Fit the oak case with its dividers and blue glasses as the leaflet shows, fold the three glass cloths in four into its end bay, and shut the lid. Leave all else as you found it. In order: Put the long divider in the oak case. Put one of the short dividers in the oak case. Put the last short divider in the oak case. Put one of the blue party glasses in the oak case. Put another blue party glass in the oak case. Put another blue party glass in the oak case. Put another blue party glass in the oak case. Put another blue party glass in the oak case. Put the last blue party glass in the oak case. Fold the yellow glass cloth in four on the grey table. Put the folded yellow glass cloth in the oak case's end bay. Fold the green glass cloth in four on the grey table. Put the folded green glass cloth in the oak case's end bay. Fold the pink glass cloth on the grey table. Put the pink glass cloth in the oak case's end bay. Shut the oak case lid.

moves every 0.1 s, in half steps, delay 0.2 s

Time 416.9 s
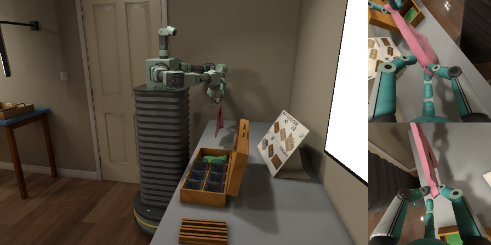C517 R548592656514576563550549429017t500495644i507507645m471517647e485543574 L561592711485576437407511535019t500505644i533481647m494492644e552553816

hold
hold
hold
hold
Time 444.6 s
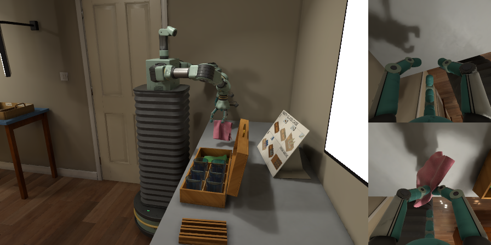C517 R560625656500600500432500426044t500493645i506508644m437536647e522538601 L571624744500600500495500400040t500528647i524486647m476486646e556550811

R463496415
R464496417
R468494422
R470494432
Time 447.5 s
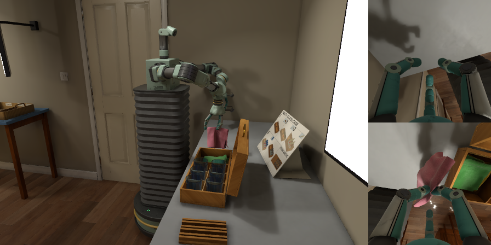C517 R548626625500600500450500414044t500493645i505508644m437536647e501535583 L571624743500600500495500400040t500528647i524486647m476486646e556550811

R486520450500476500500e470526482
R485524446500484500500
R483526440
R485528438
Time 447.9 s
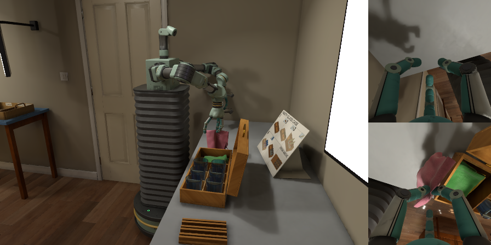C517 R546629617500600500468500405044t500493645i505508644m437536647e495538579 L571624743500600500495500400040t500528647i524486647m476486646e556551811

R483528438
R483526438
R483524440
R485522440
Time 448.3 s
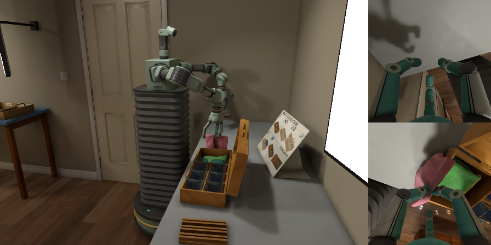C517 R544634607500600500470500404044t500493645i505508644m437536647e489541576 L571624743500600500495500400040t500528647i524486647m476486646e556550811

R485520440e470526488 Le501500498
R485520440502500499500
R483518440504500499500
R486518442508500498500
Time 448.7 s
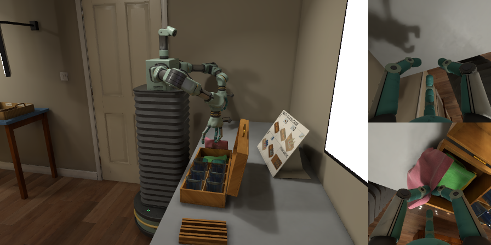C517 R541638597500600500470500404044t500493645i505508644m437536647e483544574 L571624743500600500495500400040t500528647i524486647m476486646e556550811

R486516444512500497500
R487516446515500496500
R487516447517500495500
R486514450519500495500
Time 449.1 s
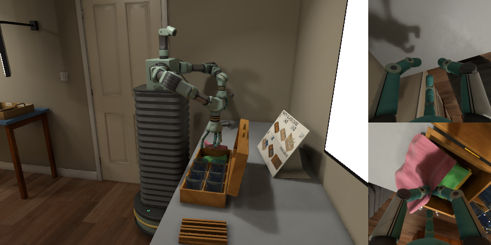C517 R539641589501600504470504405044t500493645i505508644m437536647e479546573 L571624743500600500495500400040t500528647i524486647m476486646e556550811

R487514454519500495500
R489512460517500495500
R491508469513500496500
R494504479
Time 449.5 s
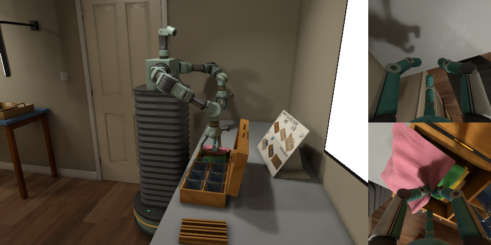C517 R538644581503599514471514405044t500493645i505508644m437536647e475549571 L571624743500600500495500400040t500528647i524486647m476486646e556550811

R495500489506500498500
hold
hold
hold
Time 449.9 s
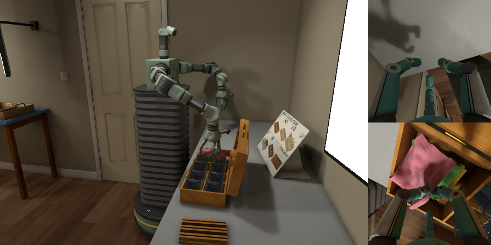C517 R537645577505598520471520406044t500493645i505508644m437536647e474550571 L571624743500600500495500400040t500528647i524486647m476486646e556550811

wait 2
R498498499
R496498495500498500500
R497498488502498499500
R495498481504496499500
